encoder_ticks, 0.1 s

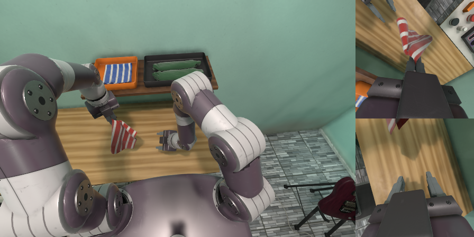R joints -28 36 36 116 -23 -50 -40, 373 51 918, 40 55 -73, 91 -14 40, 59. L joints 6 -1 26 105 0 50 -155, 383 221 1126, -1 0 -100, -50 87 0, 6. Torso joints 786. Base. Head -6 56. Camera 13 -6 1649, 56 -6 -83, -10 -99 0
1731,2453,2458,3373,1790,1474,1588,59,2112,2033,2344,3244,2047,2622,279,6,786,0,0,2048,1982,2685

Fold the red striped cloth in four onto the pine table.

1775,2492,2472,3344,1672,1380,1642,59,2112,2032,2344,3245,2047,2623,279,2,786,0,0,2048,1984,2685
